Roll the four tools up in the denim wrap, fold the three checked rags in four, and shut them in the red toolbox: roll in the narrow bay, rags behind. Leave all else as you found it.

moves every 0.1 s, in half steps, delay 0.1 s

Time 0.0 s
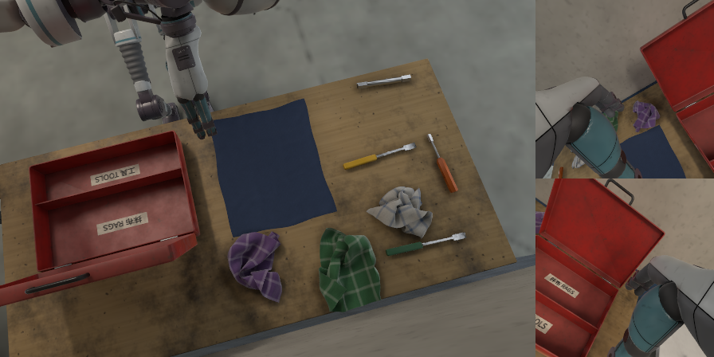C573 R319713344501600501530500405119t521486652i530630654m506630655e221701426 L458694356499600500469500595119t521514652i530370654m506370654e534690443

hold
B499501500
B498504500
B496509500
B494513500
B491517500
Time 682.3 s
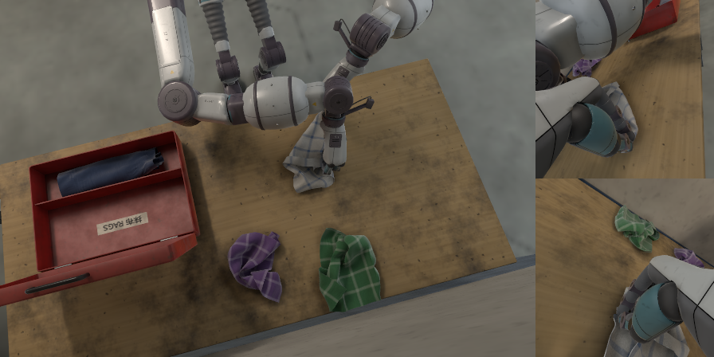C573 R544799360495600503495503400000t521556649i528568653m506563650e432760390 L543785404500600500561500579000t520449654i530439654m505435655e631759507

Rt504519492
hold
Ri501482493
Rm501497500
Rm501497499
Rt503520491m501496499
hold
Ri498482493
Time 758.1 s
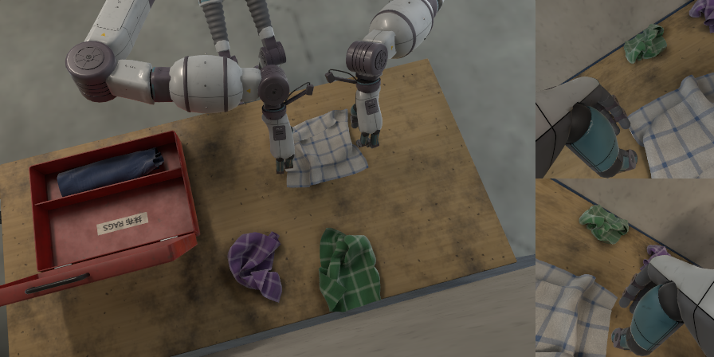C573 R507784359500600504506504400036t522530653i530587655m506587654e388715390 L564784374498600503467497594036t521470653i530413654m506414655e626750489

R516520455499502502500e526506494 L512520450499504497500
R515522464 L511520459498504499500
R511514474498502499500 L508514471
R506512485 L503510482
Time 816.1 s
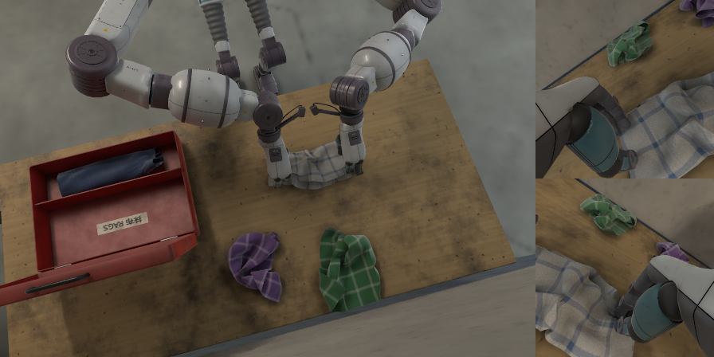C573 R503799350500600502513502401000t521546654i530566655m506567655e389710390 L554799360499600502468497595036t521470653i530413655m506414654e613770474

Rt500507500m500494500 Li500502499m500499500
R499508502t500503499m500498499 L499508502
Rt502516494i499488496m501493497
Rt503528488i499481492m501490494
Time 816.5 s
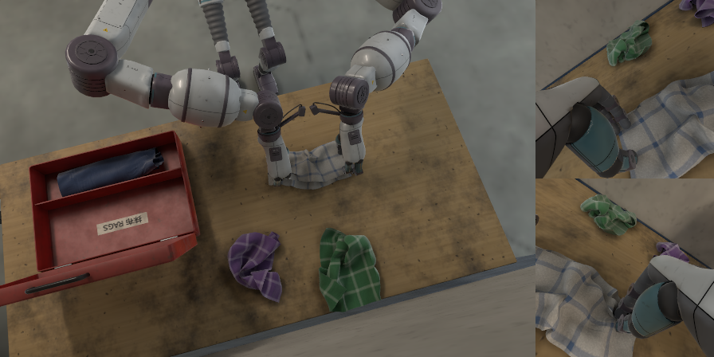C573 R503799351500600503513503401000t521547654i530563655m506564655e389710390 L554800360499600503468497595036t521470653i530414655m506414654e613770475

Rt504536484i498476489m501487493
Rt504534485 Lm500500501
hold
Rm502488494
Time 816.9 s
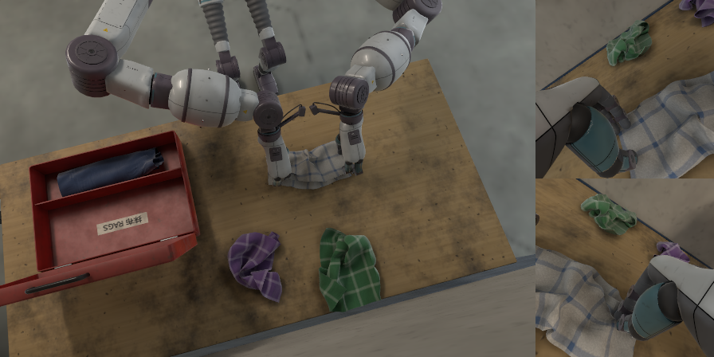C573 R503799351500600503513503401000t520549653i530559654m505564655e389710390 L554800360499600503468497595036t521470653i530414654m506414655e613770475

Li499501500
hold
R498504499 L500506500
R500500500 L500502500m500499500
R500492500 L502492501
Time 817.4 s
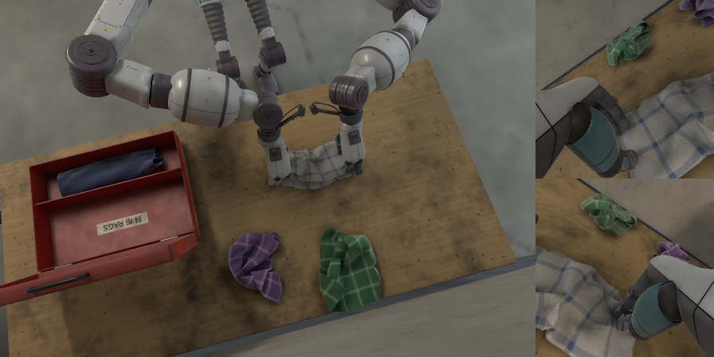C573 R503799351500600503513503401000t521549654i531560654m507564655e389710390 L554800360499600503468497595036t521470653i529414655m506414655e613770474

R499480502 L501480503
R498468503 L501468503
R499460504 L498462503i501499500
R501462503e498476506 L498462503
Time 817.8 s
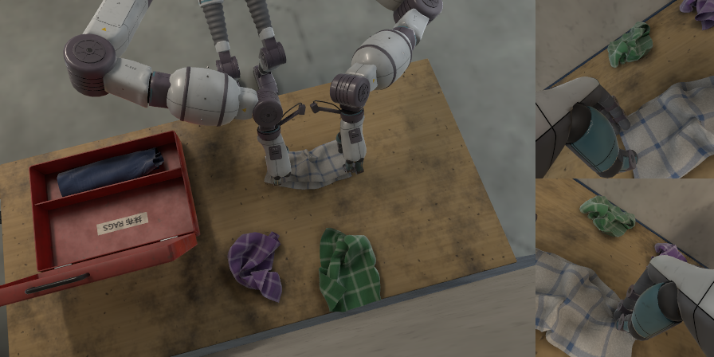C573 R503796351499600503513503401000t521549653i531560654m507564655e388709391 L554796360499600503468496595036t521470653i529415654m506413655e613769474

R499466502 L499466502
R499474502 L501474503
R499482502 L499484502
R499492502 L499492502
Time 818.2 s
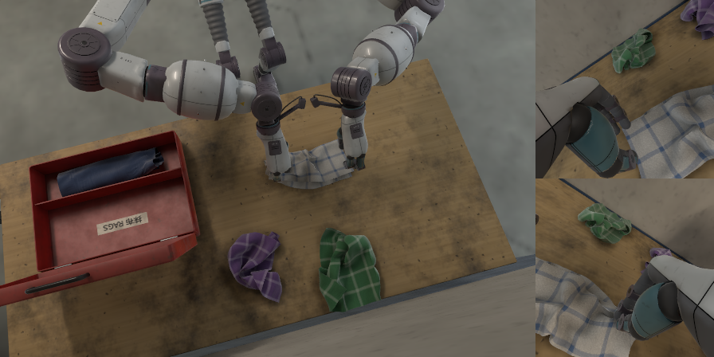C573 R503789352500600503513503401000t521549653i531560654m507564655e387705392 L554789361499600503468497595037t521470653i530414655m506413655e613766473

hold
hold
hold
hold
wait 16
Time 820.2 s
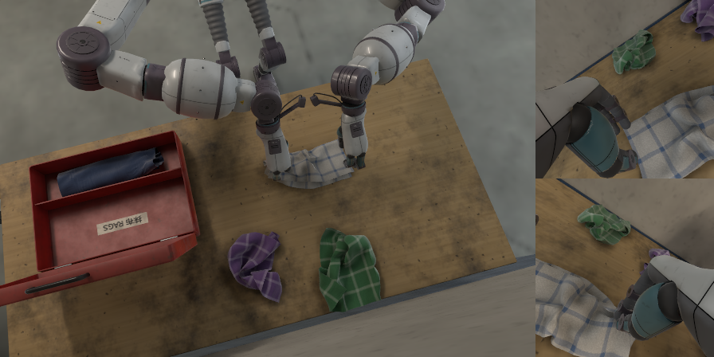C573 R503788352499600503513503401000t521549653i531560654m507564655e387705392 L554788361499600504468496595037t521470653i530414655m506413655e613766472

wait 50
R498504499 L501500498
R497508498 L502500497
R492516497 L505502493
R491522496 L506506492
R487528498 L504510491
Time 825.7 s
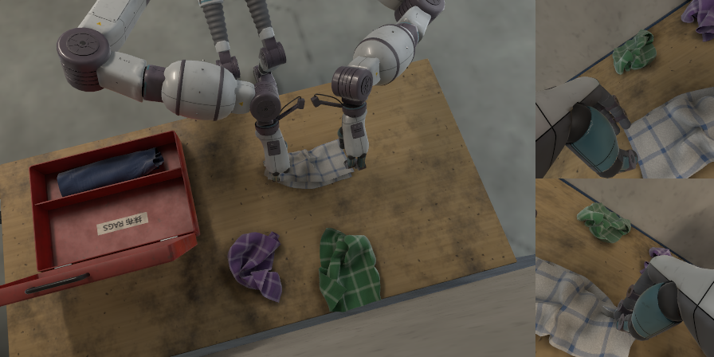C573 R502790351499600503513503401000t521549653i531560654m507564655e387706392 L555788360499600503468496595037t521470653i530414655m506413655e613766472

R486530503e493510500 L504512491
R486530510 L503510492
R489524512 L502510494
R492518512 L501508496
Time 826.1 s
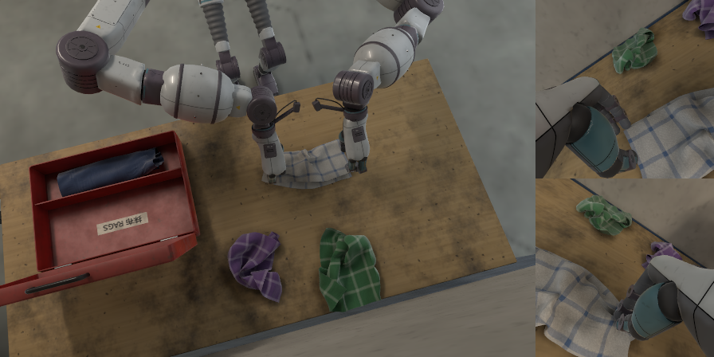C573 R499796352499600503513503401000t521549653i531560654m507564655e385708392 L555790359499600504468496595037t521470653i530414655m506413655e613766472

R495512507 L501506496
L501502498
hold
hold
hold
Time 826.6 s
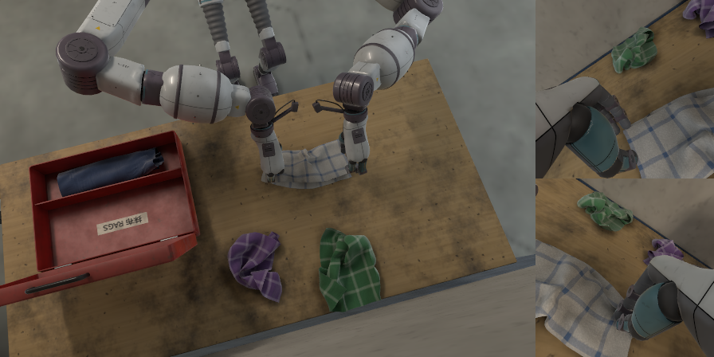C573 R498798353500600503513503401000t521549653i531560654m507564655e384710392 L556791358499600503468496595037t521470653i530414655m506413655e613767472

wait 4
Lt500501500i500499500
Rt503526489i498487494m500493495 Lt500503500i500497500m500498499
Rt501503497i500505500m499507499
Rt500485500i500522501m499520501 Lm500498500
Rt501481501i500522501m499524501
Rt500478501i499518500m500518500
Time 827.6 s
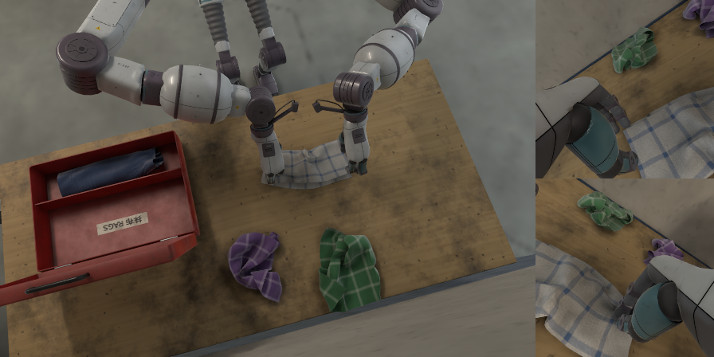C573 R498798353500600503513503401000t521549652i531566654m506571654e384710392 L556791358499600504468496595041t521473653i530411655m506411654e613767472

Rt500488500i499512500
Rm500501499
hold
hold
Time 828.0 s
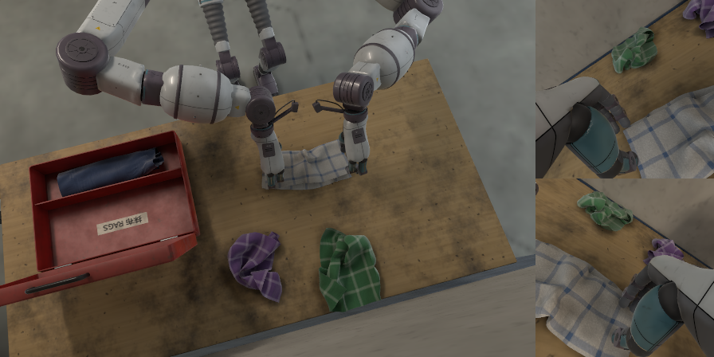C573 R498798353500600503513503401039t521528653i530587655m506589654e384710392 L556791358499600504468496595042t521473653i530411655m506411655e613767472

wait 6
R500496500
R503490499
R508480498
R514472497
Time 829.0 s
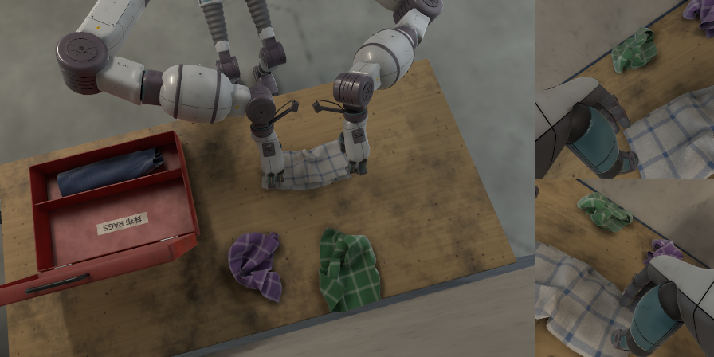C573 R499796353500600503513503401040t521528653i530588655m506588654e384709392 L555791358499600504468496595042t521473653i530411655m506411655e613767472

R519468496e517480500
R524468497e523480499
R528472495e526482498 Le503494502
R528476495
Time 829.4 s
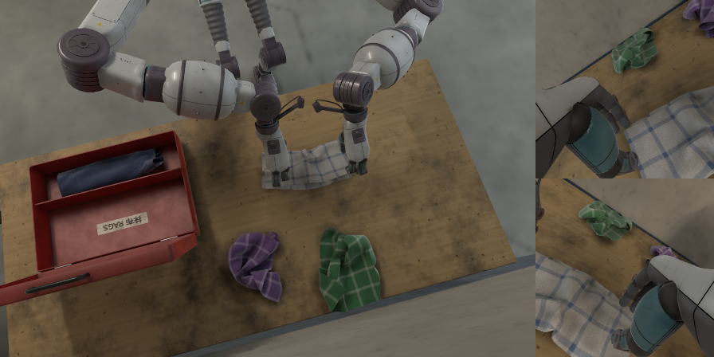C573 R503790353499600503513503401040t521528653i530588655m506588654e387706392 L555791358499600504468496595042t521473653i530411655m506411655e613767472

R522484496
R513492499
R506496499
hold
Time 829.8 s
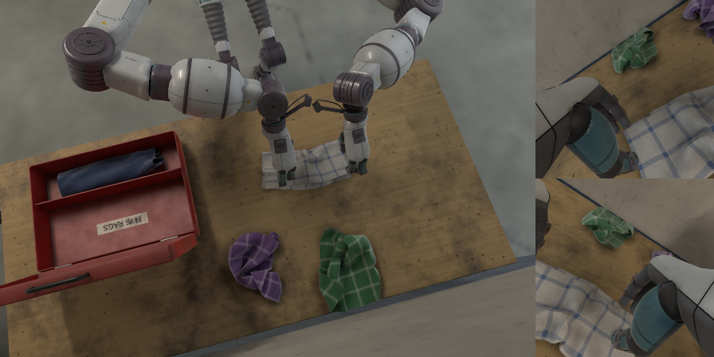C573 R507787352499600503513503401040t521528653i530588655m506588654e391704391 L556791358499600504468496595042t521473653i530411655m506411655e613766472

hold
hold
R500506500 L500504500
R498512499 L500508500
R497524498 L499516502
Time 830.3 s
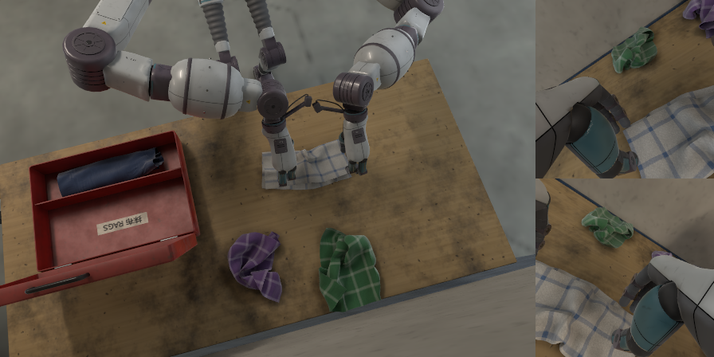C573 R507788352499600503513503401040t521528653i530588655m506588654e391704391 L555792358499600503468496595042t521473653i530411655m506411655e613766472

R497532498 L501520503500502500500
R497538498e502512497 L501524503
R497536498 L502524501
R497526498 L500518500499502502500
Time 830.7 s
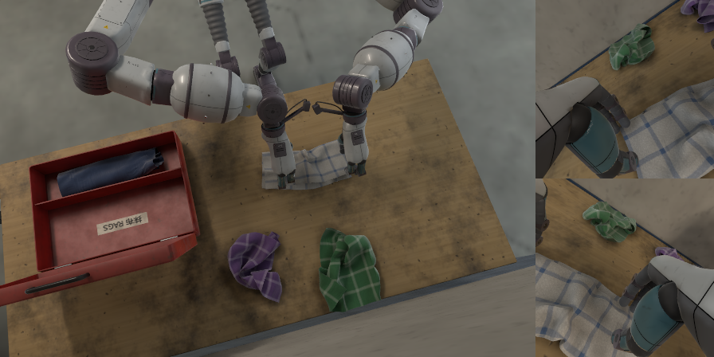C573 R506794352499600503513503401040t521528653i530588655m506588654e391707391 L555796359499600504469496595042t521473653i530411655m506411655e613768473

R498516499 L500510500
R499508502
hold
R500500500
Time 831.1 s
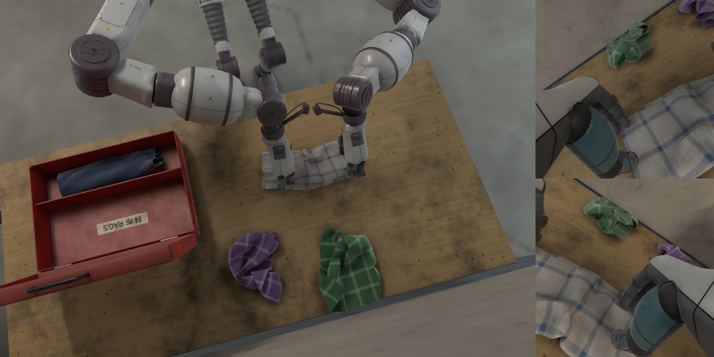C573 R506797352500600503513503401040t521528653i530588655m506588654e391709390 L555798359498600503470497595042t521473653i530411655m506411655e613770474

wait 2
L500504500
L500506500
L500510500501500498500
L500510500
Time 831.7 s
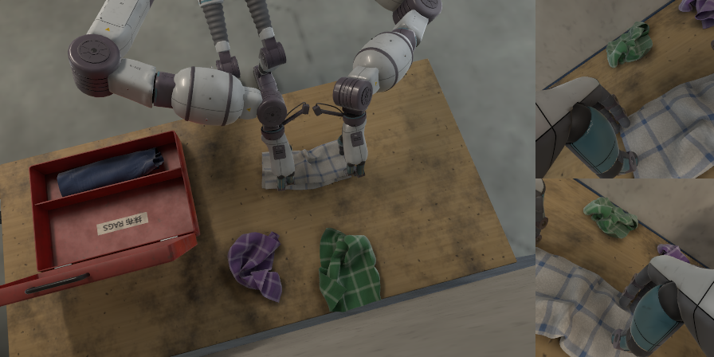C573 R506797351500600503513503401040t521528653i530588655m506588654e391709390 L556799359499600503470497595042t521473653i530411655m506411655e613770474

L500512500
L500500500
hold
Li499499500
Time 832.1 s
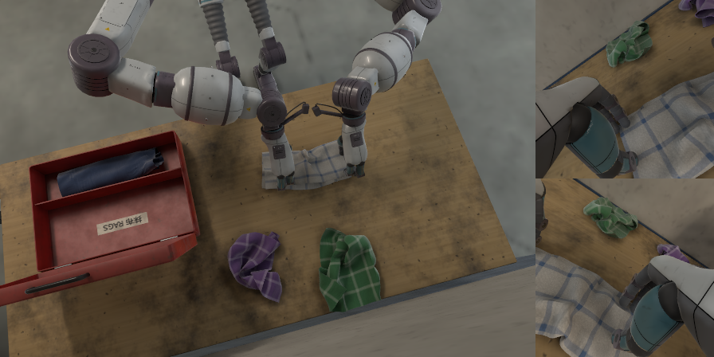C573 R506797352500600503513503401040t521528653i530588655m506588654e391709390 L556799359499600503470497595042t521473653i530411654m506411655e613770474

hold
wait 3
R500502500 Li501500500
R500504500
R500508500
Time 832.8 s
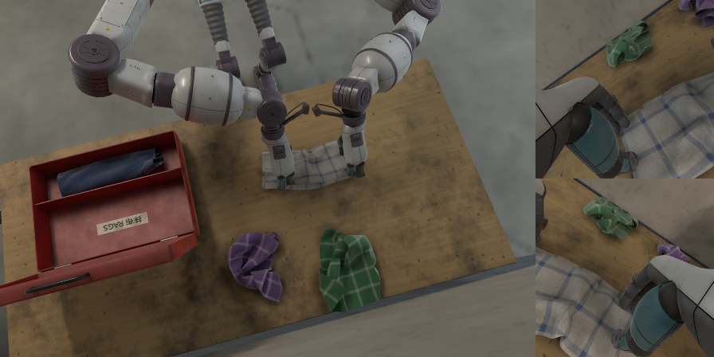C573 R506797351500600503513503401040t521528653i530588655m506588654e391709390 L556799359499600503470496595042t521473653i529411654m506411655e613770474

R500512500 Li500500501
R500512500
R500510500
R500500500
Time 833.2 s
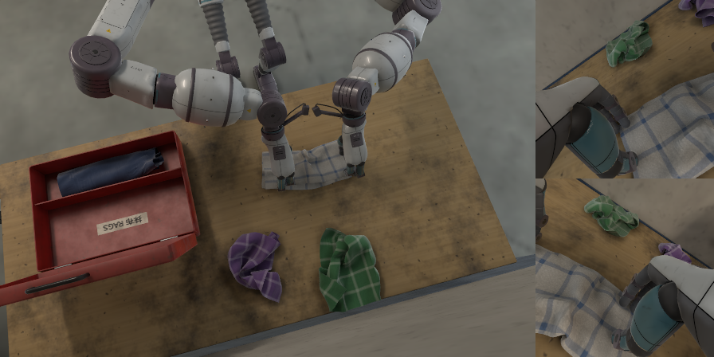C573 R506799351500600503513503401040t521528653i530588655m506588654e391710390 L556799359499600503470497595042t521473653i530411655m506411655e613770474

hold
hold
Li500499499
hold
Ri500500499
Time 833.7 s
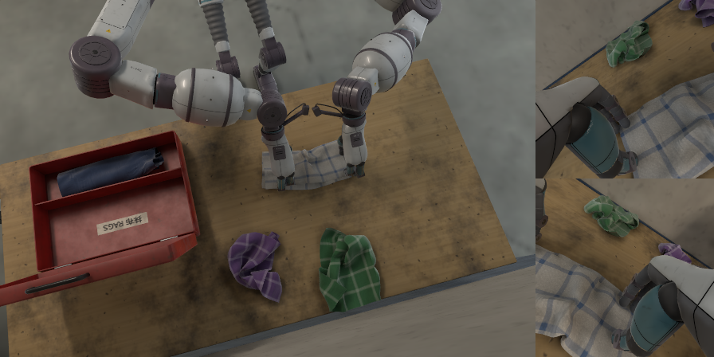C573 R506799352500600503513503401040t521528653i530588655m506588654e391710390 L556799359499600503470497595042t521473653i530411655m506411655e613770474

hold
R500502500
R500504500 L500504500
R500506500
R500506500 L500506500
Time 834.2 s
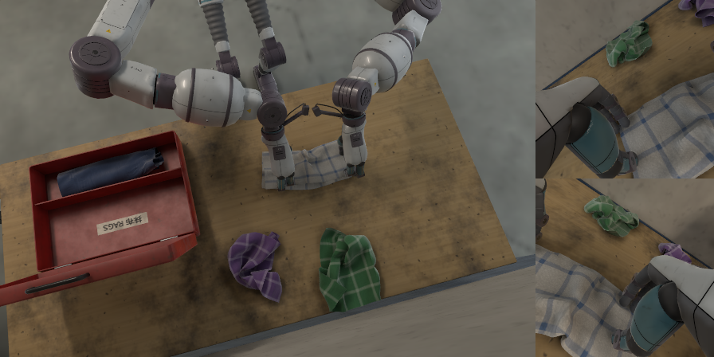C573 R506799351500600503513503401040t521527653i530589654m506588654e391711390 L556799359499600503470496595042t521473653i530411654m506411655e613770474

Ri500499501 Li500500501
R500506500m500501500
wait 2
Rt500501500i500498500m500500501 Lt500499500i500502500m500501500
R499506502t500505500i500494500m500496500 L500508500t500496500i500506500m500505500
L499506502
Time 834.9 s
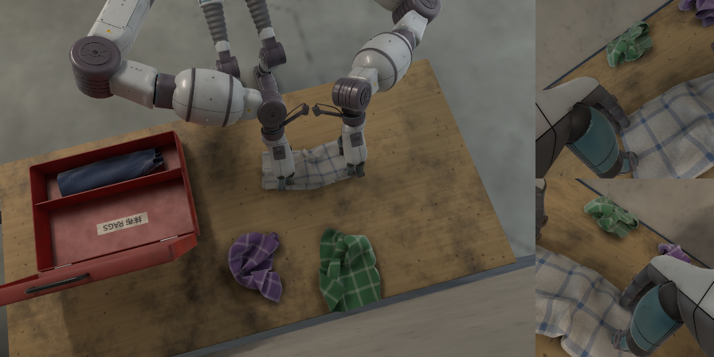C573 R506799351500600502513502401040t521528653i530588655m506588654e391711390 L556799359499600503470497595042t521473653i530411655m506411655e613771474

R499508504t500504500i500494500m500495500 L499506504t500496501i500506500m500505500
R499506504t500504500i500494500m500495500 L499506504t500497501i500507500m500505500
R498506506i500494499 L499506504t500496500i500507500m500505500
R498506506t500504500i500493499m500495500 L499506504t500494500i500507500m500505500
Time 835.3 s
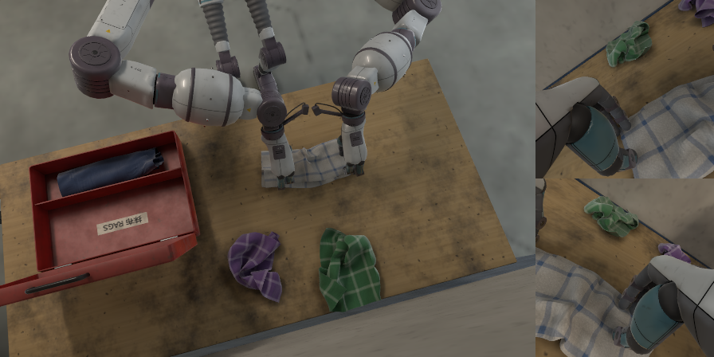C573 R506799352500600502513502401029t522533653i530582655m506583654e391711390 L555799359499600503470497595031t521469654i530417655m506417655e613771474

Rt500504500i500494500m500495500 L499506504t500494500i500507500m500505500
R499506504t500504500m500495500 L499506504t500495500i500507500m500505500
R501506506t500504500i500496500m500495500 L499506504t500494500i500508499m500505500
R500506507t500504500i500494500m500495500 L498506503t500494500i500508499m500505500
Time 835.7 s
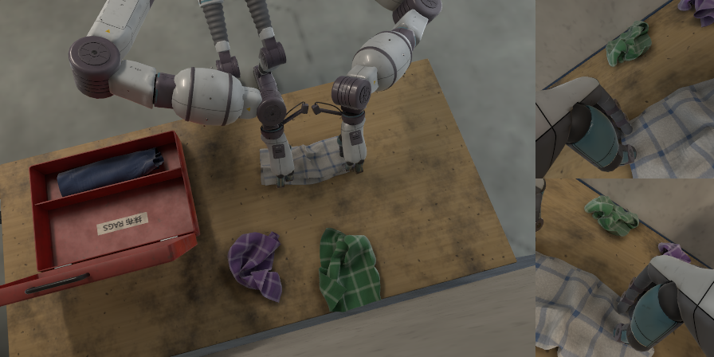C573 R506799353500600502513502401018t522537653i530575655m506577654e391711390 L555799360499600503470497595018t521463654i530425655m506424655e613771475

Rt499504500i500494500m500495500 L498504503t500494499i500507499m500505500
R498506506t499504500i500495500m500495500 L498504503t500494500i500506500m500505500
Rt500504500i500494500m500495500 L499504504t500494500i500505500m500505500
R500506507t500505500i500494500m500495500 L499504504i500506500m500505500
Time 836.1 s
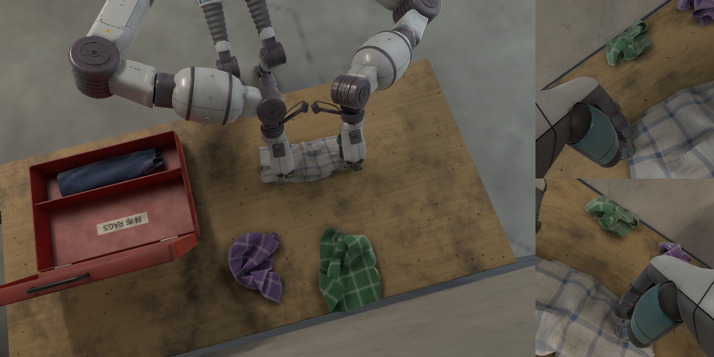C573 R506799354500600502513502401008t521542653i530569655m506571654e391711390 L555800361499600503470497595004t522456653i530433655m506430655e614771475

Rt500505500i500493499m500495500 Lt500494500i500505499m500505500
Rt500506500i500497499m500495500 L499506502t500493499m500505500
Rt500506500m500495500 Lt500492499m500506500
R500504500t500506500m500496500 Lt500492498i500505499m500502499
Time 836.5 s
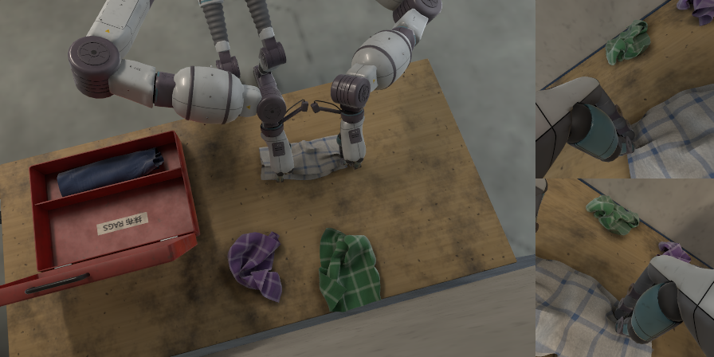C573 R505799354500600503513503401000t521546654i530563655m506565655e391711390 L555800361499600503470497595000t522452654i530436655m506435655e614771476

Rt501507499m500497500 Lt501480493i499513495m501505497
R500506500t501507498i500497499m500498499 Lt503469487i498522491m501508495
Rt502519493i499488496m501495497 L501504498t504466485i498522490m501509495
Rt504529488i499481492m501491495
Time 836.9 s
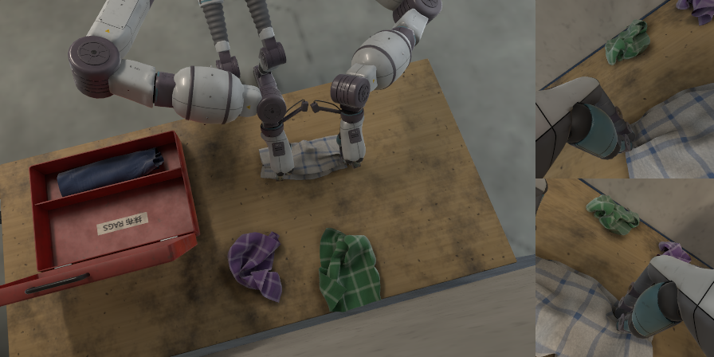C573 R505799354500600503513503401000t520549654i530565655m506561655e391711390 L554800362499600503470497595000t520449653i530440654m506439653e614771476

Rt505532485i498479490m501490494
Rt505530486i497480490
Ri494482491m501491495
hold
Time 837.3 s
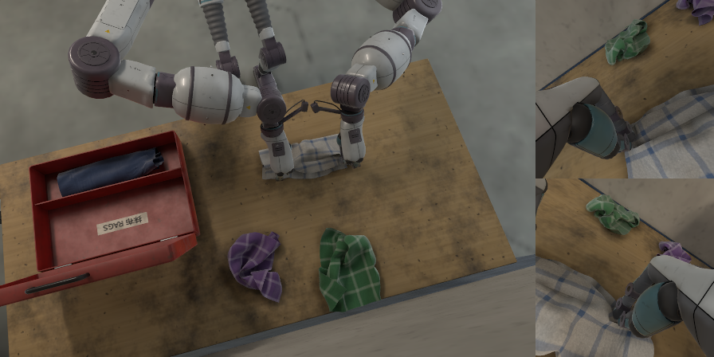C573 R505799354500600503513503401000t520555652i532562654m506559653e391711390 L555800361499600503470496595000t519448653i530439654m506440653e614771476

hold
R498500499 L500498500
R500494500 L500492500
R500482500 L499482502
R501470503 L498470503
